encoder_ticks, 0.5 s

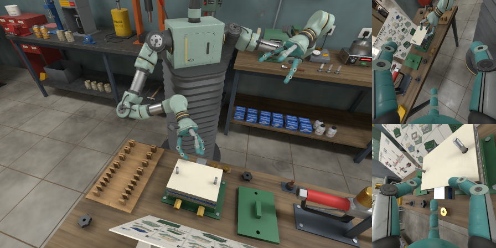R joints 29 36 -46 126 25 -91 -101, 563 -182 143, 89 4 -46, -46 -7 -89, 58, tips 0 -36 147, 34 21 147, -31 18 146. L joints 62 57 -22 111 -98 108 -148, 434 220 403, 14 -78 -61, -98 -18 0, 142, tips 0 82 147, 71 -41 147, -71 -41 147. Torso joints 397. Base. Camera 1038 -381 747, -72 24 -66, 32 95 0
2376,2458,1529,3484,2334,1009,899,58,0,-36,147,34,21,147,-31,18,146,2758,2697,1794,3305,938,3281,359,142,0,82,147,71,-41,147,-71,-41,147,397,0,0,2048

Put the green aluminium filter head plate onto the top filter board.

2615,2554,1460,3353,2730,1075,606,57,0,-36,146,31,18,147,-31,18,146,2758,2698,1794,3306,939,3281,359,142,0,82,147,71,-41,147,-71,-41,147,397,0,0,2048
